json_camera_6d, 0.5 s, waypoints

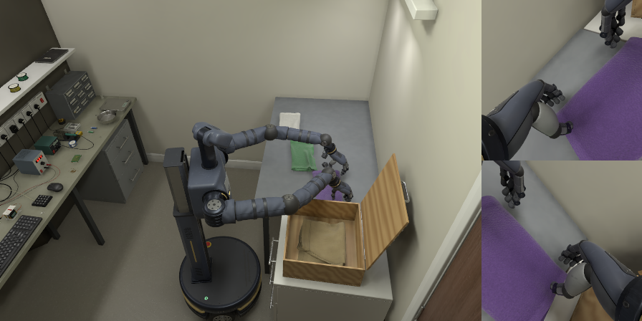R 535 199 1928, -2 75 66, 99 -6 11, 49, tips 15 15 124, 21 79 126, 4 79 126, -12 80 122, -27 82 109. L 559 64 2077, -2 73 69, -94 -24 24, 49, tips 15 -15 124, 21 -79 126, 4 -79 125, -13 -80 121, -27 -82 109. Base. Camera 1517, -7 -74 -67
{"right": {"position": [0.535, 0.199, 1.928], "rotation": [-0.125, -0.658, 0.743, 0.992, -0.065, 0.109], "gripper": 0.049, "thumb": [0.015, 0.015, 0.124], "index": [0.021, 0.079, 0.126], "middle": [0.004, 0.079, 0.126], "ring": [-0.012, 0.080, 0.122], "little": [-0.027, 0.082, 0.109]}, "left": {"position": [0.559, 0.064, 2.077], "rotation": [-0.338, 0.641, -0.689, -0.941, -0.243, 0.236], "gripper": 0.049, "thumb": [0.015, -0.015, 0.124], "index": [0.021, -0.079, 0.126], "middle": [0.004, -0.079, 0.125], "ring": [-0.013, -0.080, 0.121], "little": [-0.027, -0.082, 0.109]}, "base": [0.000, 0.000, 0.000]}

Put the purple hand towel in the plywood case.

{"right": {"position": [0.540, 0.222, 1.947], "rotation": [-0.124, -0.657, 0.744, 0.992, -0.066, 0.107], "gripper": 0.049, "thumb": [0.015, 0.015, 0.124], "index": [0.021, 0.079, 0.126], "middle": [0.004, 0.079, 0.126], "ring": [-0.012, 0.080, 0.122], "little": [-0.027, 0.082, 0.109]}, "left": {"position": [0.564, 0.086, 2.096], "rotation": [-0.337, 0.642, -0.688, -0.941, -0.240, 0.237], "gripper": 0.049, "thumb": [0.015, -0.015, 0.124], "index": [0.021, -0.079, 0.126], "middle": [0.004, -0.078, 0.126], "ring": [-0.013, -0.079, 0.121], "little": [-0.027, -0.082, 0.109]}, "base": [0.000, 0.000, 0.000]}
